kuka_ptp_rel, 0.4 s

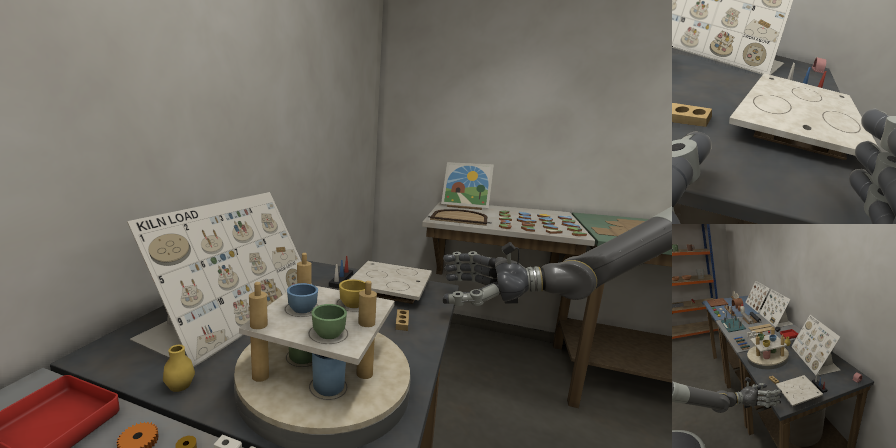R joints 76 78 53 106 -66 -33 79, 739 -178 63, 93 32 -19, 36 -92 17, 128, tips 0 -76 176, 30 75 178, 0 75 178, -30 75 178. Torso joints 766. Base. Camera 427 730 441, 59 -77 -24, -79 -61 2

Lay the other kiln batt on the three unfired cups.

PTP_REL {A1 -0.63, A2 10.61, A3 2.32, A4 -7.09, A5 -3.20, A6 -6.76, A7 9.30}
GRIP(127.5)
SET_torso({t1 0.8})
